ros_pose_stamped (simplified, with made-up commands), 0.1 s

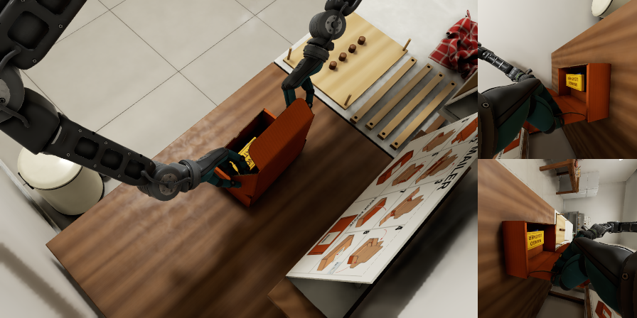R 279 -199 160, 58 51 -63, -66 75 0, 0, tips 15 38 124, 22 50 125, 4 54 125, -12 56 121. L 205 46 157, 75 -14 -64, 20 98 1, 0, tips 15 -35 124, 19 -47 124, 4 -50 125, -12 -51 121. Base. Camera 580 -443 1079, -34 27 -90, 53 84 5
right_pose: {position: {x: 0.2787, y: -0.1988, z: 0.1600}, orientation: {x: -0.319, y: 0.845, z: 0.151, w: 0.401}}
right_gripper: {position: 0.0000}
right_thumb: {thumb_x: 0.0152, thumb_y: 0.0381, thumb_z: 0.1239}
right_index: {index_x: 0.0218, index_y: 0.0502, index_z: 0.1245}
right_middle: {middle_x: 0.0044, middle_y: 0.0537, middle_z: 0.1247}
right_ring: {ring_x: -0.0124, ring_y: 0.0557, ring_z: 0.1209}
left_pose: {position: {x: 0.2053, y: 0.0462, z: 0.1570}, orientation: {x: 0.093, y: 0.901, z: -0.036, w: 0.422}}
left_gripper: {position: 0.0000}
left_thumb: {thumb_x: 0.0146, thumb_y: -0.0348, thumb_z: 0.1237}
left_index: {index_x: 0.0186, index_y: -0.0474, index_z: 0.1241}
left_middle: {middle_x: 0.0040, middle_y: -0.0496, middle_z: 0.1245}
left_ring: {ring_x: -0.0122, ring_y: -0.0510, ring_z: 0.1212}
base: {forward: 0.0000, left: 0.0000, turn_left: 0.000}

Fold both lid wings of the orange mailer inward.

right_pose: {position: {x: 0.2726, y: -0.1909, z: 0.1600}, orientation: {x: -0.247, y: 0.869, z: 0.117, w: 0.413}}
right_thumb: {thumb_x: 0.0180, thumb_y: 0.0571, thumb_z: 0.1168}
right_index: {index_x: 0.0202, index_y: 0.0400, index_z: 0.1199}
right_middle: {middle_x: 0.0041, middle_y: 0.0485, middle_z: 0.1223}
right_ring: {ring_x: -0.0122, ring_y: 0.0535, ring_z: 0.1202}
left_pose: {position: {x: 0.2035, y: 0.0347, z: 0.1577}, orientation: {x: 0.016, y: 0.905, z: -0.006, w: 0.425}}
left_thumb: {thumb_x: 0.0172, thumb_y: -0.0531, thumb_z: 0.1172}
left_index: {index_x: 0.0193, index_y: -0.0382, index_z: 0.1200}
left_middle: {middle_x: 0.0048, middle_y: -0.0443, middle_z: 0.1216}
left_ring: {ring_x: -0.0120, ring_y: -0.0494, ring_z: 0.1207}
